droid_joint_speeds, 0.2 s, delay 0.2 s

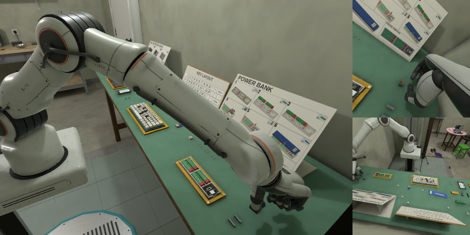R joints 48 48 77 34 44 -92, 627 -465 41, 0 0 -100, 100 -1 0, 5, tips 24 48 155, 25 86 157, 9 62 105, -14 57 94, -31 55 85. Torso joints 523. Base. Camera 235 -671 557, 40 77 -50, 88 -48 -3

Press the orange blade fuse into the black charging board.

[-0.02, 0.00, 0.04, 0.04, -0.01, -0.05, 0.97, 0.000, 0.000, 0.000, 0.000, 0.000, 0.000, 0.000, 0.000, 0.000, 0.000, 0.000, 0.000, 0.000, 0.000, 0.000, 0.000, 0.000, 0.000, 0.00]
